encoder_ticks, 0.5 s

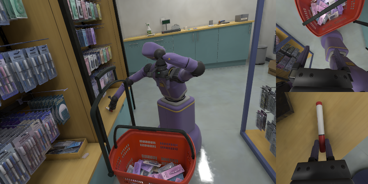R joints 69 57 -88 47 -132 43 -69, 412 -515 410, 15 -56 -81, -99 -7 -14, 17. L joints 160 61 -101 102 121 -116 46, 361 235 828, 0 0 -100, 0 -100 0, 68. Torso joints 23. Camera 943 846 1169, -51 -77 -39, -79 60 -15
2836,2700,1042,2586,548,2532,1262,17,3868,2739,903,3205,3422,731,2571,68,23

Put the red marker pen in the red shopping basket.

2848,2863,1036,2919,453,2661,1411,0,3867,2738,903,3204,3421,732,2570,68,23
